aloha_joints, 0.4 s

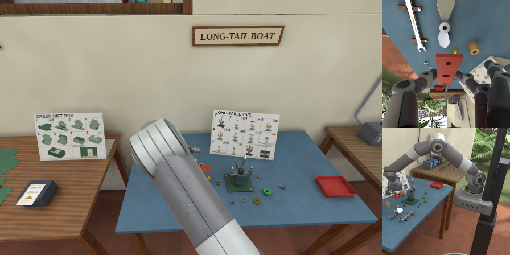R joints -44 50 -26 90 -33 64 16, 625 109 174, 7 -56 -82, 100 5 5, 36, tips 0 -31 176, 30 96 176, 0 28 178, -30 106 172. Torso joints 806. Base. Camera 26 154 927, 78 -2 -63, -3 -100 0
[-0.774, 0.880, -0.459, 1.577, -0.575, 1.114, 0.281, 0.24, 0.000, -0.031, 0.176, 0.030, 0.096, 0.176, 0.000, 0.028, 0.178, -0.030, 0.106, 0.172, 0.806, 0.000, 0.000, 0.000]

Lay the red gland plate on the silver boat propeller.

[-0.791, 1.029, -0.415, 1.492, -0.533, 1.072, 0.376, 0.14, 0.000, -0.018, 0.172, 0.030, 0.095, 0.176, 0.000, 0.008, 0.172, -0.030, 0.105, 0.172, 0.806, 0.000, 0.000, 0.000]
